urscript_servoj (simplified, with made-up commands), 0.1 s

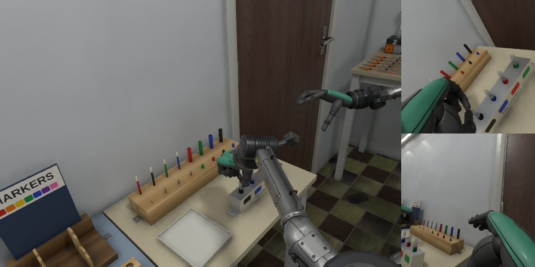R joints 29 69 -51 112 -151 -18 -120, 488 -127 141, 31 79 -53, 69 19 70, 96, tips 15 -12 123, 21 106 124, 4 106 125, -13 107 122, -28 104 102. L joints 39 67 -42 115 57 -52 20, 508 238 88, 8 -4 -100, -92 38 -8, 0, tips 17 -36 106, 19 -53 108, 6 -43 72, -10 -40 64, -22 -40 58. Torso joints 271. Base. Camera 114 709 610, 64 -57 -51, -70 -70 -10
right: servoj([0.5126, 1.2062, -0.8954, 1.9513, -2.6316, -0.3114, -2.0858])
right: rq_move(0)
right: set_thumb([0.015, -0.012, 0.123])
right: set_index([0.021, 0.106, 0.124])
right: set_middle([0.004, 0.106, 0.125])
right: set_ring([-0.013, 0.107, 0.122])
right: set_little([-0.028, 0.104, 0.102])
left: servoj([0.6761, 1.1663, -0.7354, 1.9998, 0.9910, -0.9082, 0.3546])
left: rq_move(255)
left: set_thumb([0.017, -0.036, 0.106])
left: set_index([0.019, -0.053, 0.108])
left: set_middle([0.006, -0.043, 0.072])
left: set_ring([-0.010, -0.040, 0.064])
left: set_little([-0.022, -0.040, 0.058])
set_torso([0.271])
set_base([0.000, 0.000, 0.0000])

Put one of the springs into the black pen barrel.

left: servoj([0.6773, 1.1662, -0.7347, 2.0001, 0.9921, -0.9099, 0.3543])
left: set_thumb([0.017, -0.034, 0.106])
left: set_index([0.019, -0.055, 0.108])
left: set_little([-0.021, -0.040, 0.058])
set_base([0.000, 0.000, 0.0002])
